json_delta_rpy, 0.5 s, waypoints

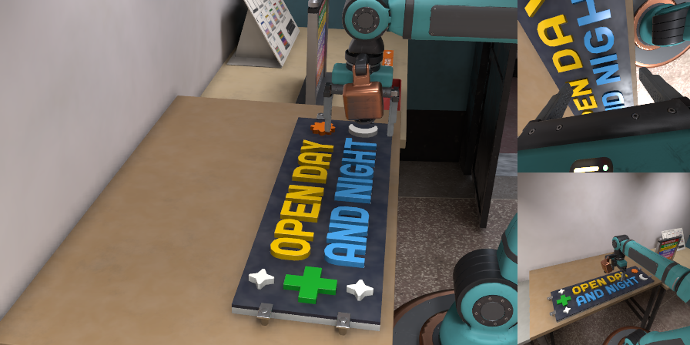R 356 -20 147, 0 0 -100, -100 8 0, 110. Base. Camera 419 1253 718, 9 -88 -47, -99 -10 0

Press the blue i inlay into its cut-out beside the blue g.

{"arm": {"position": {"x": -0.2, "y": 0.0, "z": 15.8}, "rotation": {"roll": 0.0, "pitch": 0.1, "yaw": 0.0}}}
